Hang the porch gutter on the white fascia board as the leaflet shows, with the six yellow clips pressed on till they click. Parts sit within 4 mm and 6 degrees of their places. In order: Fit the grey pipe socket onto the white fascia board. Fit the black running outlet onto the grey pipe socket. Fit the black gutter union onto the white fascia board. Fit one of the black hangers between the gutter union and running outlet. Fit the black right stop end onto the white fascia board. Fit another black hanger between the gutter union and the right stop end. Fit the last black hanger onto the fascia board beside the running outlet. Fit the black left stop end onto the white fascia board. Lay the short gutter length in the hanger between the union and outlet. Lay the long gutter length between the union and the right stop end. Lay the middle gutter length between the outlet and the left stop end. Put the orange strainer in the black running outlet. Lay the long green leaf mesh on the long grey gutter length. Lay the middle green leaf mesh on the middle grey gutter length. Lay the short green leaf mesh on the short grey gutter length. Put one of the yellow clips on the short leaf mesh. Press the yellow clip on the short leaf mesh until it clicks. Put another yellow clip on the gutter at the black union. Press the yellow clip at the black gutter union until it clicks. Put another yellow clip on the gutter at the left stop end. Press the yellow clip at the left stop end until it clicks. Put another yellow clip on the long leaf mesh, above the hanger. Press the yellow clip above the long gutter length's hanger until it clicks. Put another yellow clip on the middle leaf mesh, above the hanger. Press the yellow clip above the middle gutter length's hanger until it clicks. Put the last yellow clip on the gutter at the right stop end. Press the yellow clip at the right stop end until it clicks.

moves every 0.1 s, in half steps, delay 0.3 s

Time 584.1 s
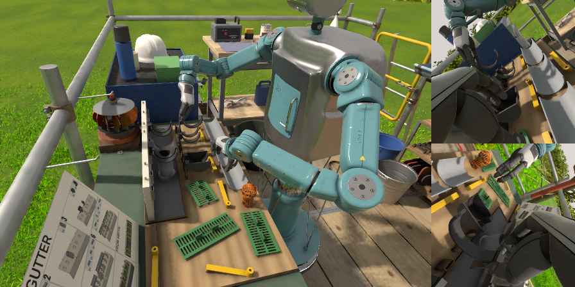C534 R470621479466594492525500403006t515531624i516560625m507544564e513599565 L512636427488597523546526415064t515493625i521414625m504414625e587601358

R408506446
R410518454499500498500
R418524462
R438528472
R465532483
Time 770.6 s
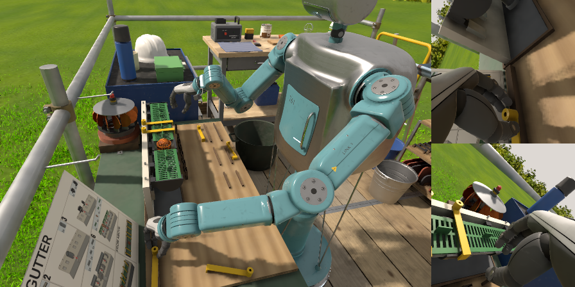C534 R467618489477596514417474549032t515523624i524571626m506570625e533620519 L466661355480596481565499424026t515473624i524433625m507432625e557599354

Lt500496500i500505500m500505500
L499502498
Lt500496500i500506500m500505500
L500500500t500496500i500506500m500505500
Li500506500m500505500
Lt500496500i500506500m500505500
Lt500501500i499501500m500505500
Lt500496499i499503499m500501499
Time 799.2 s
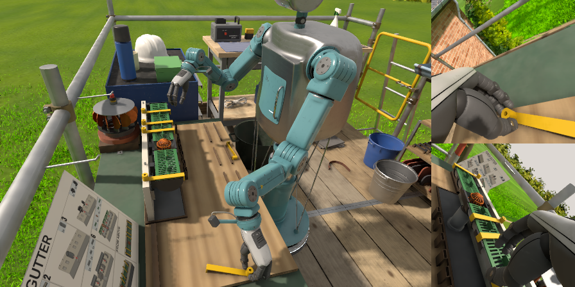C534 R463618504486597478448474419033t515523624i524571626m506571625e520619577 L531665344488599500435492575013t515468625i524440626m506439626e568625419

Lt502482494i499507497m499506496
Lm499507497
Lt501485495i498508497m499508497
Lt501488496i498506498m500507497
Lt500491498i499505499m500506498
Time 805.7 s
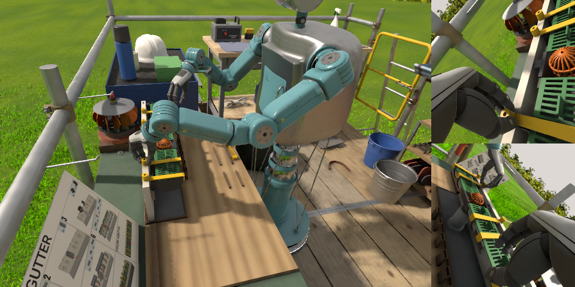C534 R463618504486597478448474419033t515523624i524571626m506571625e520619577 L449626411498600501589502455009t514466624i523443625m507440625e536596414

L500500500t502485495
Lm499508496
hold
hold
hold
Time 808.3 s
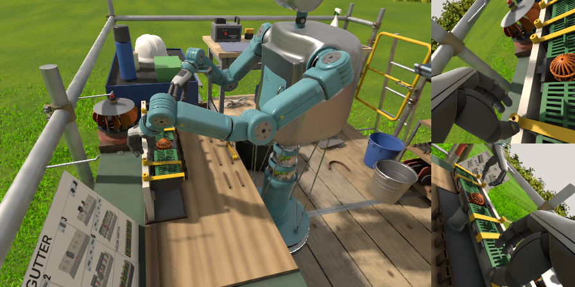C534 R463618504486597478448474419033t515523624i524571626m506571625e520619577 L449619411498600501587502451025t515473624i524434625m506433625e535592413

L486502504499484498500
hold
hold
L502510499500500500500
L502520499
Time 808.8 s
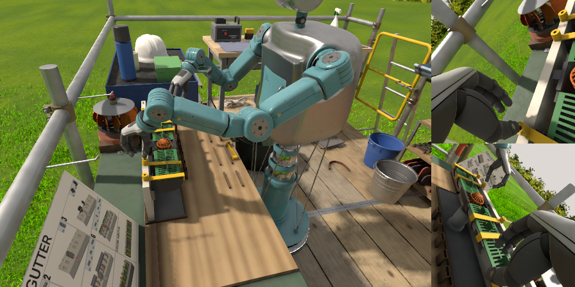C534 R463618504486597478448474419033t515523624i524571626m506571625e520619577 L444620412500600500595500468025t515473624i524434625m506433625e533592416

L502522499
L500520500
L500528500
L500536500
hold
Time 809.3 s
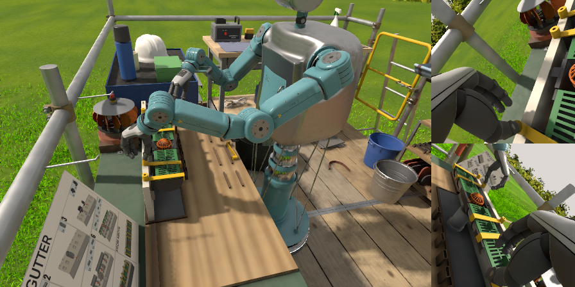C534 R464618504486597478448474419033t515523624i524571626m506571625e520619577 L445622412500600500595500468025t515473624i524434625m506433625e533593416

L502532499
L500512500
L500494500t500501501
L500488500
hold
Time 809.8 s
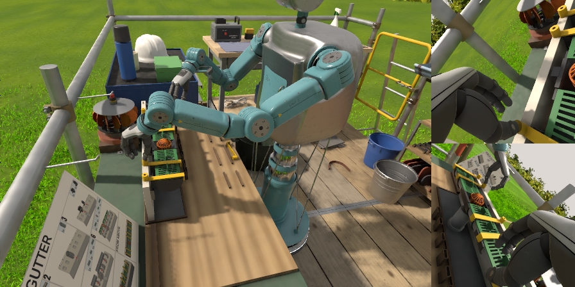C534 R464618504486597478448474419033t515523624i524571626m506571625e520619577 L445622412500600500595500468024t515472624i524434625m506433625e533592416

hold
hold
hold
L500494500t500503499i500496500m500496500
L500486500
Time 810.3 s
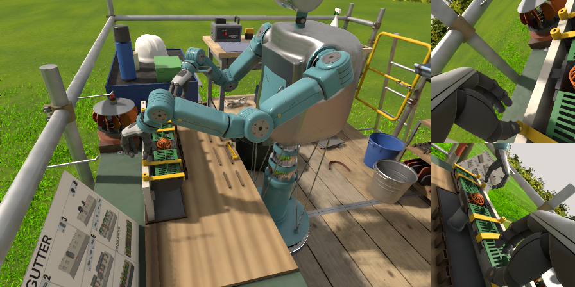C534 R463618504486597478448474419033t515523624i524571626m506571625e520619577 L445621412500600500595500468025t515474625i524434625m506433625e533592416

L500478500
L500474500
L500480500
hold
hold
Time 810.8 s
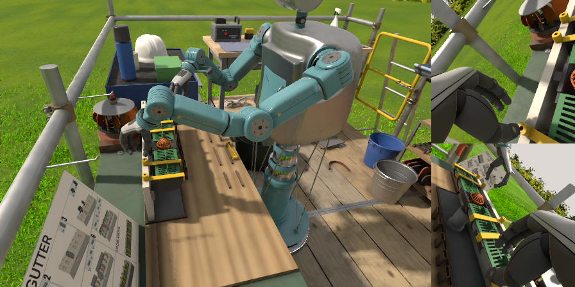C534 R463618504486597478448474419033t515523624i524571626m506571625e520619577 L445618412500600500595500468032t515476624i524430625m506429625e533591416

hold
Lt501501501i500498501m500501500
Lt500509502i498489502m499509494
Lt500521502i496477502m499524477
Lt500529499i495471499m500524462
Lt501526497i494477496m501514462
Li495488496m501505476
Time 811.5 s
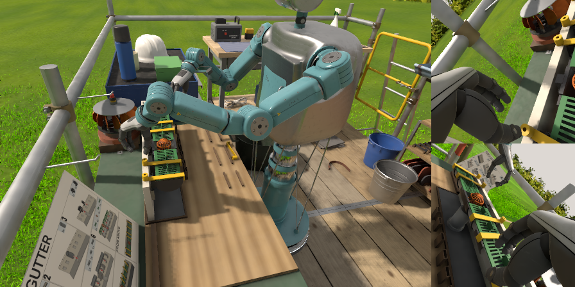C534 R463618504486597478448474419033t515523624i524571626m506571625e520619577 L445616412500600500595500468038t515482626i523423627m505435621e532590416

hold
Lm500501494
hold
hold
hold
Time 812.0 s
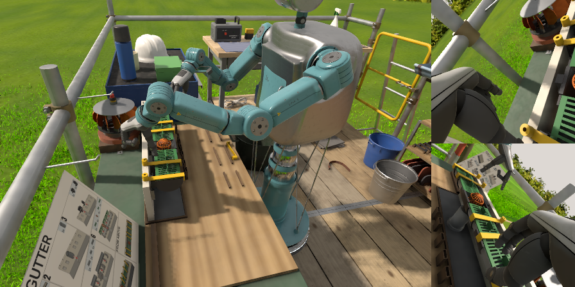C534 R463618504486597478448474419033t515523624i524571626m506571625e520619577 L445616412500600500595500468069t516511623i516399625m506457578e532590416

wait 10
L516492519500506500500t499491501i499504500
L535486541502512499500t499486501i499509500e521526488
R500500500 L554496563503516496500t500486501i500509500e535538477
L567514576505520496500t500488500i500506499e541550485
L573526583505524496500t500488500i500507499
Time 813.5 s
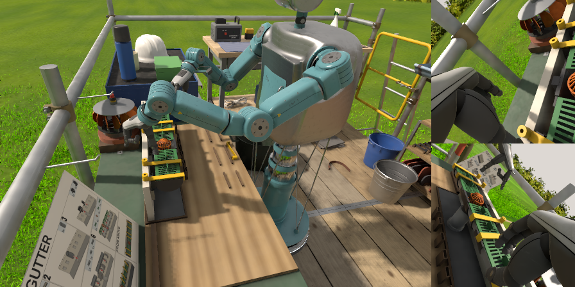C534 R463618504486597478448474419033t515523624i524571626m506571625e520619577 L447615415500600500594500466062t515507624i515403626m506457575e533592416

L571528584505524496500t500488500i500510500
L571530584505522496500t500489500i500511500
L571534584505524496500t500490500i500511500
L572536581505524496500t500491500i500512500
L569536580505522496500t500492500i500513500
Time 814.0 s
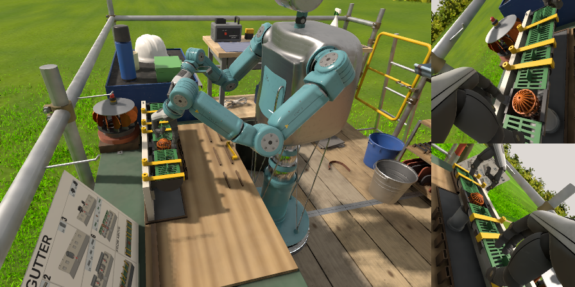C534 R463618504486597478448474419033t515523624i524571626m506571625e520619577 L464619435503600503586499449035t515487625i515417626m506457575e543604414

L567536581503522496500t500491500i500506500e536534511
L567536581503522496500t500496500i500507500e536526501
L569538580505522496500t500496500
L568540578505524496500t500497499i500506499m500500499
L566540579504524494500t501491498i501509497m500500497
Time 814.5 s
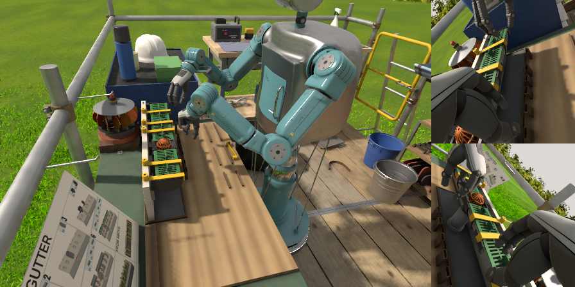C534 R463618504486597478448474419033t515523624i524571626m506571625e520619577 L483628457506600504573498432014t515473625i515432626m506457575e553616418

L566540579502522495500t500499500i500500499m500499500
L566542579503522496500i500497501m500500501e524516509
L566542579503522496500e523514507
L567544576502522495500e520514515
L566544577502522495500e514510511
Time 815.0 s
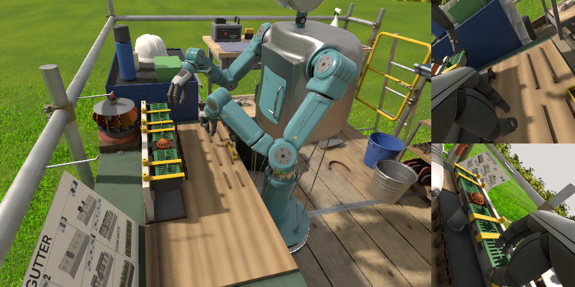C534 R463618504486597478448474419033t515523624i524571626m506571625e520619577 L501639478511599505558498418005t515468624i516440624m506456573e562623423

L558542570503520496500e510508511
L550542558503518496500
L535538541503512496500
L519530522501508497500
L508518507
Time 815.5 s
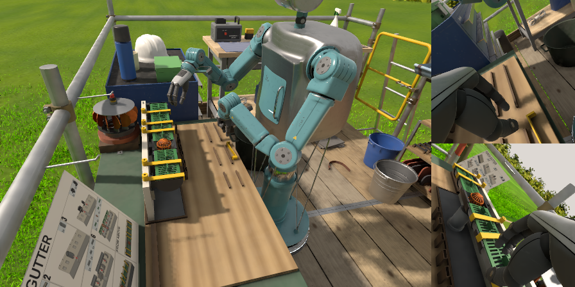C534 R463618504486597478448474419033t515523624i524571626m506571625e520619577 L518650497516599504541497409009t515470624i516436626m506457574e566626425

hold
L500502500
hold
hold
L497514499
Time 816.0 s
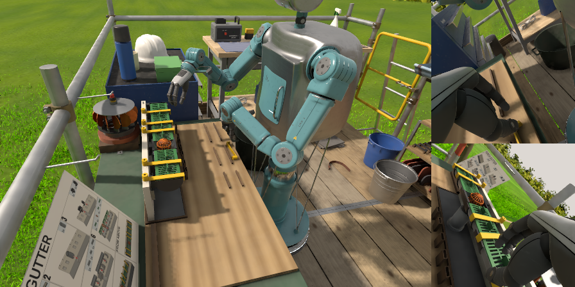C534 R463618504486597478448474419033t515523624i524571626m506571625e520619577 L522656502517598504536497407009t515470624i516436626m506457574e569628428

L497528499503500501500
L499536498
L500536500
L500532500
L500524500
hold
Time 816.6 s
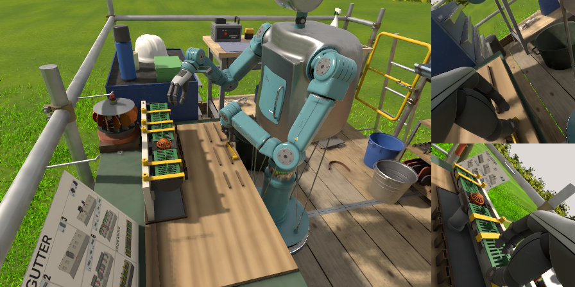C534 R463618504486597478448474419033t515523624i524571626m506571625e520619577 L522662502517598505536498407009t515470624i516436626m506457574e570628428

L500504500
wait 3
Lt500494500i500506500
L499502498
Lt500494500i500507500
Lt500495500i501507500
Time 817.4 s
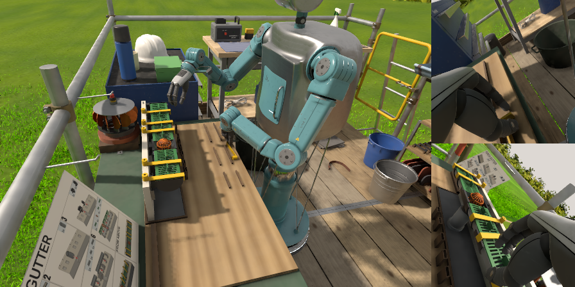C534 R463618504486597478448474419033t515523624i524571626m506571625e520619577 L522666502517598505536498407009t515470624i516436626m506457574e572629428

Lt500495500i501507500
Lt500495500i501506499
Lt500499500
Lt501491497i502509497m500500499
Lt502484494i503516494m500500497
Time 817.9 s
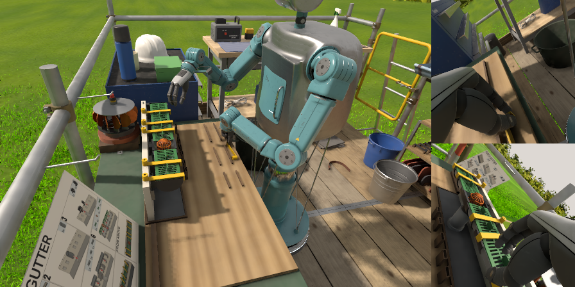C534 R463618504486597478448474419033t515523624i524571626m506571625e520619577 L522666502517598505536498407000t515462625i516445626m506457574e572629428

Lt502480492i503520492
Lm500500497
Li501521491m500500497
Li502519492m500500497
L500488500m500500497
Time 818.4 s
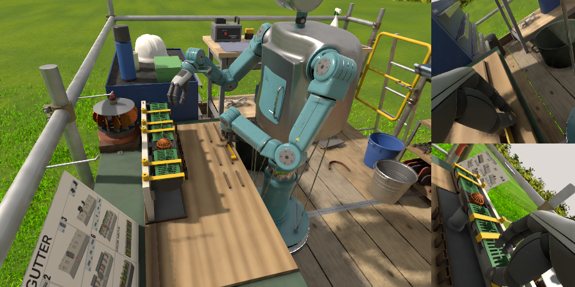C534 R463618504486597478448474419033t515523624i524571626m506571625e520619577 L522666502517598505536498407000t516461625i519448626m506457572e572629428

L500468500
R500490500503504496500 L501454502501506506500m500500497
R499474498507512492500 L502454504500516518500
R500458496513520490500 L500456504501522526500t503480492m500500497
R500450496517524485500 L498458505502526528500
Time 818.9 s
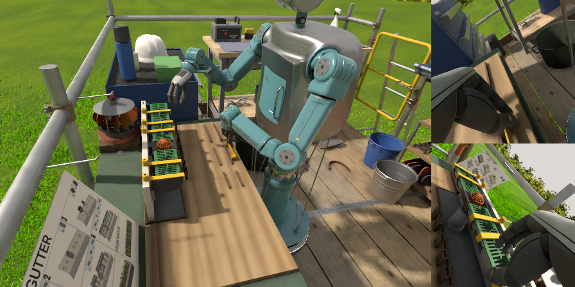C534 R463618504486597478448474419033t515523624i524571626m506571625e520619577 L522663502517598505536498407000t515462625i517449625m506456568e571629428

R502444495516526482500 L498458505505526529500
R502442495515528480500 L498460505505524529500m500499498
R507444492515528480500e445440460 L498460505507524528500
R515448489515528480500e448434469 L498460505508524527500
R524468486515528480500e458442478 L497460504510524526500
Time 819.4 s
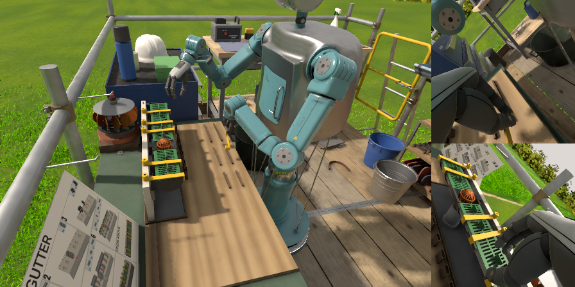C534 R464607503495599491432490427033t515523624i524571626m506571625e509612569 L521651503496600506517506402000t515462625i517449625m506456564e568627424

R533496480512528479500e470452492 L495462504510524526500
R534522479509528478500e477462508 L495462504512524525500
R530538484509528476500e485474511 L494462505514524524500
R524548486507528477500e493488503 L494462505516524524500
R523550487507528477500e500498500 L494462505517524523500
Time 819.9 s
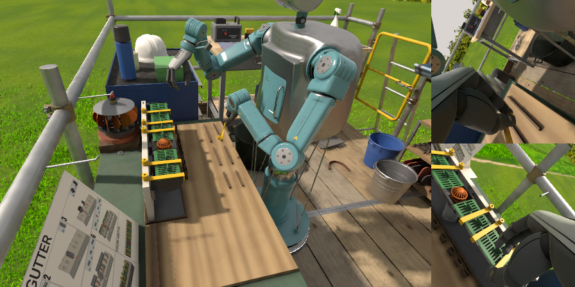C534 R469597500513599503416512447033t515523624i524571626m506571625e498597562 L519640504473595517492515401000t515462625i517449625m506455562e566624420

R522550490504528476500e501504497 L491462504517524523500t504479492i503517493
R522550490503528474500e504506498 L489462505519524522500
R520554491503526474500e504508500 L488472508520524519500
R519552489502526477500e505508502 L487484510520524519500
R516550492500526478500e503508507 L488502508519522517500
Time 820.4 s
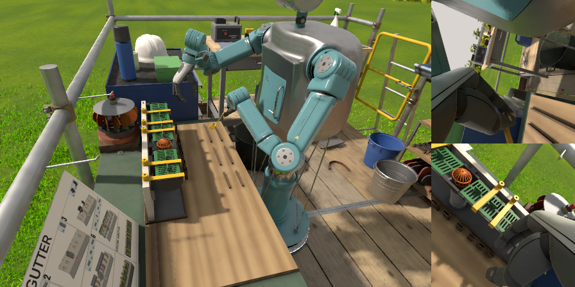C534 R477609497535594503410534472033t515523624i524571626m506571625e496594563 L517630507459583537467525409000t515462625i517449626m506455562e564621415

R514546493499524479500e502506510 L491518504518518514500
R513538494499520483500e502504510 L496526502516516510500
R510530498498516487500e504504509 L500524500513514509500
R506518499498510492500e503502507 L499516498508508507500
R504510498e501500502
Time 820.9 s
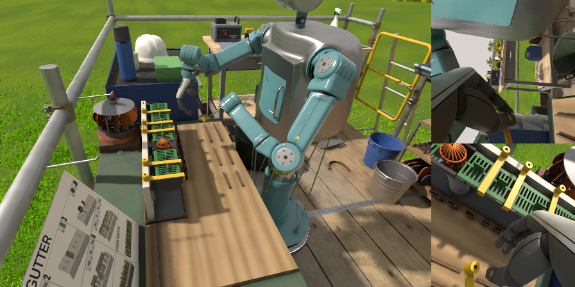C534 R483622494554584494416554493033t515523624i524571626m506571625e497596564 L514627509457568559445533423000t515461625i518449626m506455562e565621414

hold
R500498500500500500500
hold
R499498503498502501500 Lt505480492
R499490507494506505500e497494521
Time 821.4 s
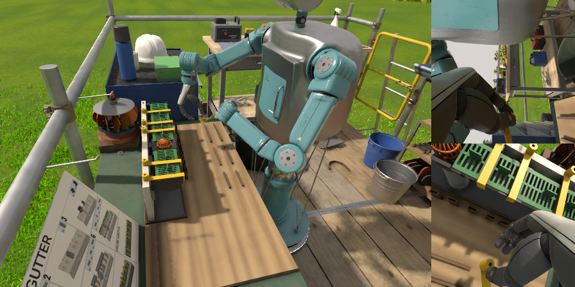C534 R485627493559580489419559499033t515523624i524571626m506571625e497596565 L514630510458562567439535429000t515461625i518449626m506455562e567622415

R499484512489510510500e497486539
R498482514487510510500e499490540
R499484512489508510500
R499490507494504505500
hold
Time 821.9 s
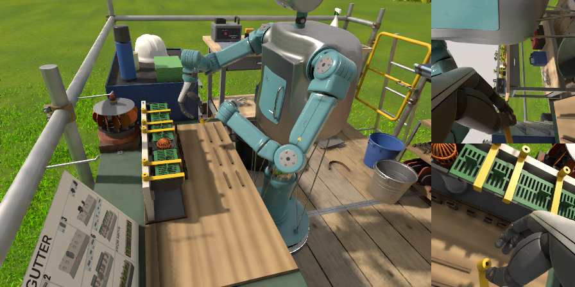C534 R484625494555582483417556500033t515523624i524571626m506571625e497595570 L514630510458562566439535429000t516461625i518449626m506455562e567622414

R500500500
hold
hold
R505512496
R512522492
R515528490501498497500
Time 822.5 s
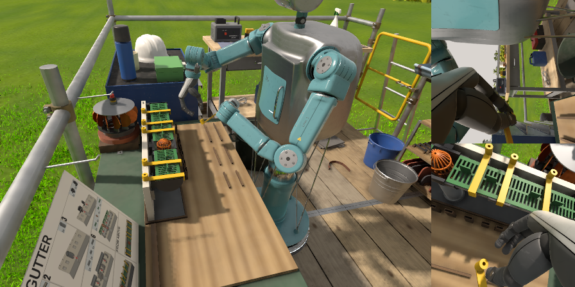C534 R484623495551583477415553500033t515523624i524571626m506571625e497595574 L514630510458562566439535429000t516461625i518449626m506455562e567622414

R517530490
R517528490
R516524492
R514520496
R510516498
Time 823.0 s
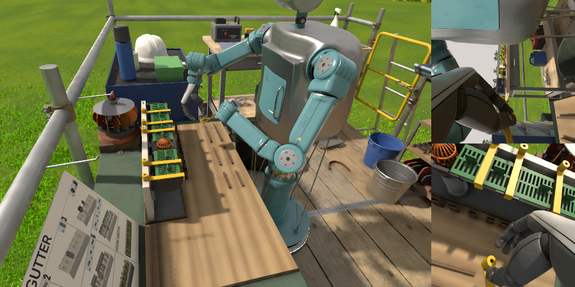C534 R487629493552582477416554500033t515523624i524571626m506571625e499597573 L514630510458562566439535429000t516461625i518449626m506455562e567622414

R505508497
Lt505479492
hold
hold
Rt500505500i500494500m500495500
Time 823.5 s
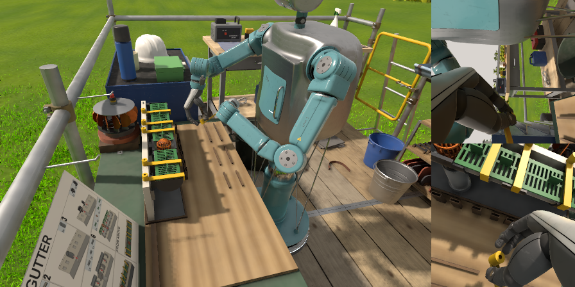C534 R490633492552582477416554500033t515523624i524571626m506571625e500600572 L514630510458562566439535429000t516461625i518449626m506455562e567622414

R500502500499498498500
Rt500505500i500493500m500495500
Rt500504500i500493500m500495500
Rt500504500i500493499m500495500
Rt500504500i500493499m500495500
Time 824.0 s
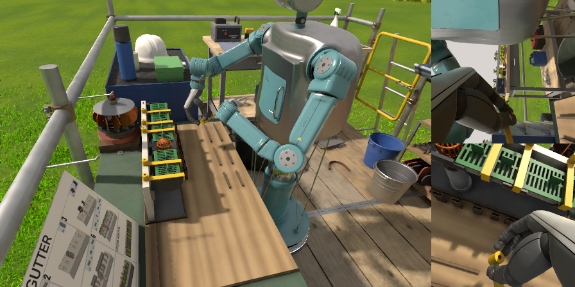C534 R490633492553582478416554499024t515527624i524566626m506566625e500600572 L514630510458562566439535429000t516461625i518448626m506455562e567622414

Rt500504500i500494500m500495500
Rt500499500i499500500m500495500
Rm500495500
Ri499501499m500495500
Rt500508498i500495499m500499499 L500500500
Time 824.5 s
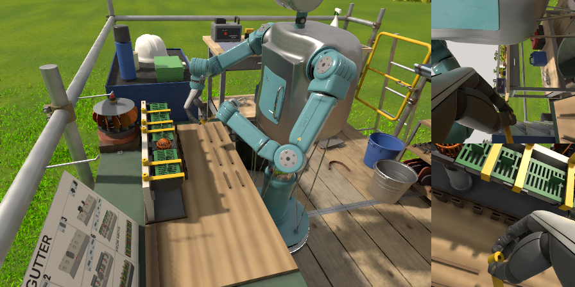C534 R490633492553582478416554499012t515531625i525558626m506559625e501600572 L514630510458562566439535429000t516461625i518448626m506455562e567622414

Rt501513497i499492499m500498498
hold
Rt501512497i499493498m500497498
hold
Rt502511497i498492497 Lt503489496i501509497
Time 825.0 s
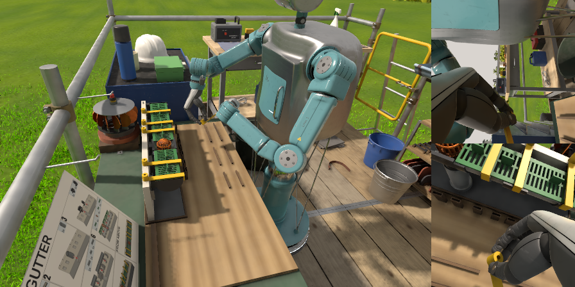C534 R490633492553582478416554499010t515532624i524558626m506556625e501600572 L514630510458562566439535429000t516461625i518448626m506455562e567622414

Lt500499500i500499500
L502500499t500501500
Lt500501500i500499500
Lt501501499i500497500
Lt501502499i500496500
Lt500507499i498485500m500501504
Lt499511500i497482498m500502507
Lt499507500i497487497m500501509
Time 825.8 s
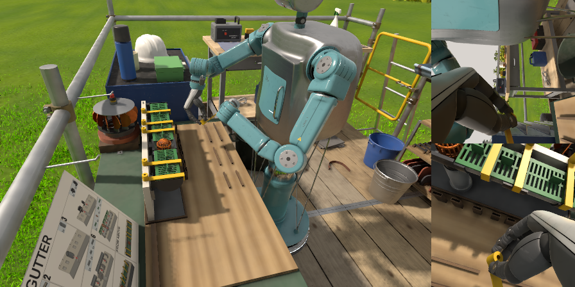C534 R490633492553582477416554499009t515532624i524557626m506556624e501600573 L514630509458562566439535429000t516464625i518448626m506455562e567622414

Lt500502500i499496499
Lt500498500i500502501m500499504
Rm500499500 Li500503501m500500502
Lm500500502
hold
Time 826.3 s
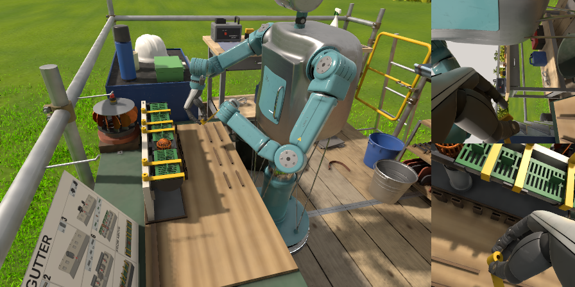C534 R490633492553582478416554499009t515532624i524557626m506555624e501600572 L514630509458562566439535429014t515473624i515432624m506457571e567622414

Lm500499501
hold
L502498499
L501496497
L504494494
L507490488
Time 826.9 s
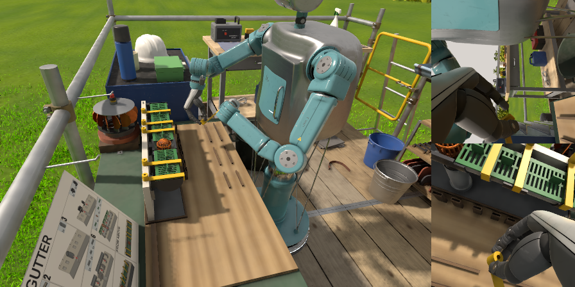C534 R490633492553582478416554499009t514532624i524557626m506556625e501600572 L514630509458562566439535429011t515471624i515434625m506456574e567622414

Rt504511497i498491496 L512484483
L514480478
L517476474
L518474472
L512462474497504495500
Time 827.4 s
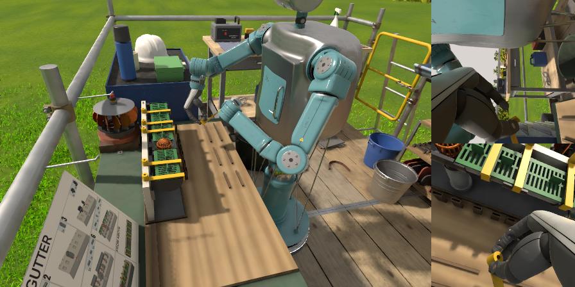C534 R490633492553582478416554499010t515532624i524557626m506556625e501600573 L516627506458562566439535429011t515471624i515435625m506456574e568622412

L505444482490506489500
L491436471481508483500
L479446446476510478500
L472472423475512474500
L470504410474512473500
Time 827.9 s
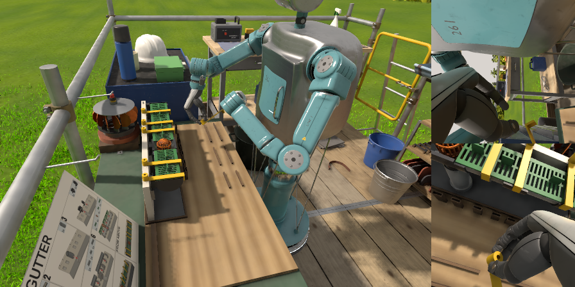C534 R490633492553582478416554499010t516532624i524558626m506556625e501600573 L519617500463567564438534429011t515471624i515435625m506456574e566617406

L468530409472512473500
L470546413473512475500
L471554416473512475500
L472558418472510473500
L474558426473510475500
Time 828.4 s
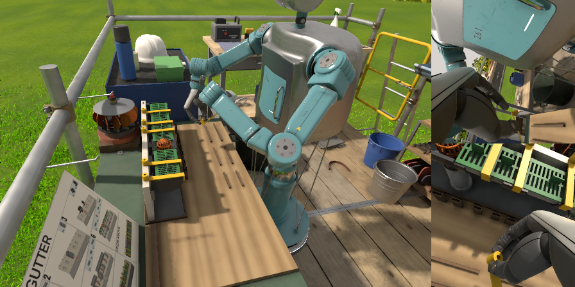C534 R490633492553582478416554499010t516532624i524558626m506556625e501600572 L512616478487587548438531428011t515471624i515435625m506456574e554604400

L475556434474510479500
L481548445478510482500e471478514
Rt501511497m500499500 L485536459482506486500e473474508
L490522474489504492500e481478502
L497510488
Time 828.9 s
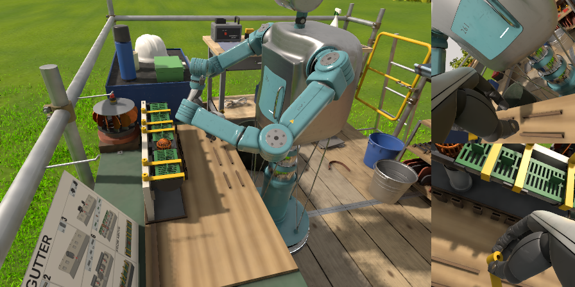C534 R490633492553582478416554499010t516532624i524558626m506556625e501600572 L507631457511596527438528427011t515471624i515435625m506456574e547599401

hold
L500500500
hold
R496498502501502502500
R474490515503506507500
R450482530506512513500
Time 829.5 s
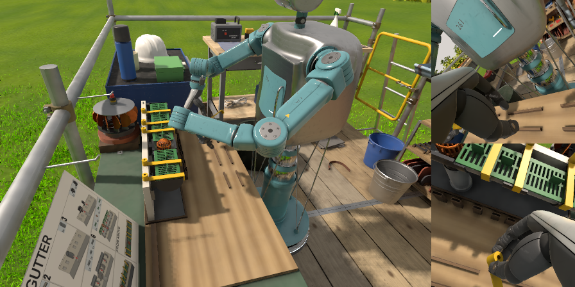C534 R490633492553582478416554499010t515532624i524557626m506556625e501600572 L505635452517596521437527427011t515471624i515435625m506456574e543595402

R430472549509516518500
R420466560511518523500
R418466565514520524500
R417466564515522522500t503511497
R412468557517522521500
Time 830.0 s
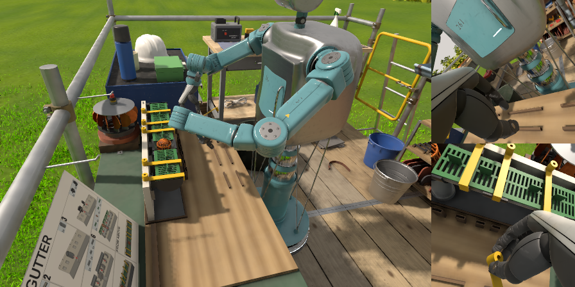C534 R480630498544587477412547508010t515532624i524557626m506556625e499597576 L505635452517596521437527427011t515471624i515435625m506456574e543595402

R406472549517520521500e483462501
R402478540518520520500t503512497i498490497e481462489
R396480534518520520500t503513496i498489496m500498499
R394484524518520520500t503515496i498488496
R394488519519520517500t503515495m500497498
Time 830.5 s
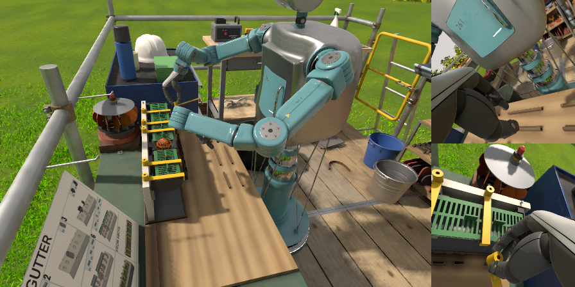C534 R456621514522596484408526530010t515532624i524557626m506556625e496588580 L505635452517596521437527427011t515471624i515435625m506456574e543595402

R400494514518520516500
R414500510516516515500i497487495
R442512503512510512500
R471520500508506507500
R490518498
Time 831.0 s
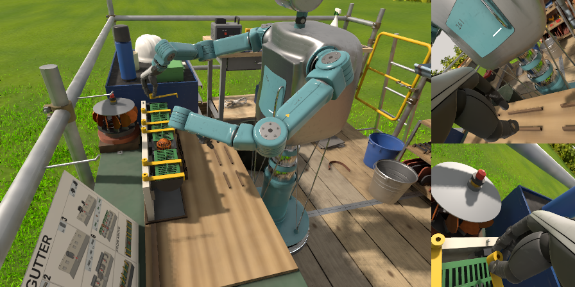C534 R428618522505600498413505549008t515533624i524558626m507555624e491580569 L505635452517596520437527427011t515471624i515435625m506456574e543595402

Rt503509497i498490496m500501500
hold
hold
Rm500499500
R500502500498502501500
